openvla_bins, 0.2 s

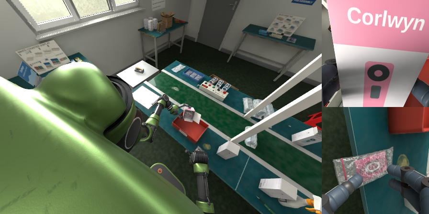R 282 375 835, 43 10 90, 55 -82 -17, 36, tips 0 -28 146, 12 26 147, -12 26 147. L 229 42 907, 99 15 2, -15 97 20, 65, tips 0 41 145, 12 -41 147, -12 -41 147. Base. Camera 946, 0 -57 -82

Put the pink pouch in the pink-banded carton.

116 140 123 145 142 118 73 128 128 128 128 128 128 128 128 128 128 128 128 128 128 128 102 128 128 128 128 128 128 128 128 128 128 128 128
